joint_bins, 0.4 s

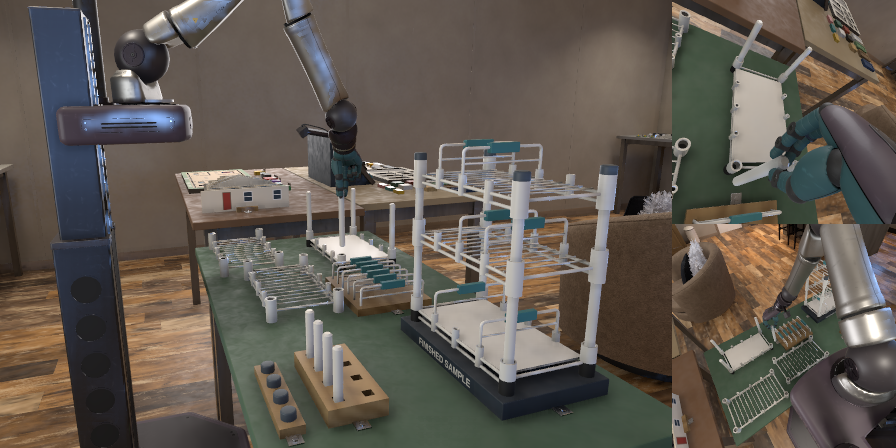R joints 19 59 11 96 -120 -31 48, 540 29 240, 0 0 -100, 44 90 0, 8, tips 15 33 124, 24 56 126, 6 56 125, -10 43 56, -22 42 51. Torso joints 887. Base. Camera 83 -1282 481, 31 92 -23, 95 -32 -1

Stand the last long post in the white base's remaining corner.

121 137 128 121 129 131 125 0 128 128 128 128 128 128 128 128 128 128 128 128 128 128 128 128 128 128 128
